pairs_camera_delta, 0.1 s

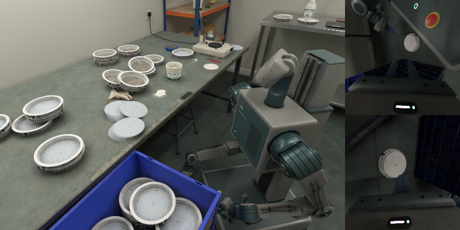R 73 476 1380, -23 97 6, -33 -1 -94, 0. L 221 475 1076, -50 28 82, 51 86 2, 26. Camera 1412, -1 -81 -59

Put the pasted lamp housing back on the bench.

R: position x=-23 y=+54 z=+6 rotation rx=+0.5 ry=-1.3 rz=-0.9 | L: position x=+0 y=+0 z=+0
